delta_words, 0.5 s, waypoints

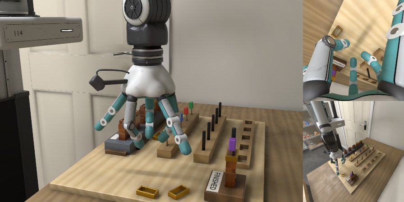R -8 232 608, 0 100 0, 62 0 78, 38, tips 0 -27 147, 108 -35 133, 16 22 146, -16 22 147, -113 -37 129. Base. Camera 343, 0 25 97, 100 1 0

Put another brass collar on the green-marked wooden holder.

R left 2 down 59 near 55 ccw 12 open 1i504498495m501501500r500500500l500500500
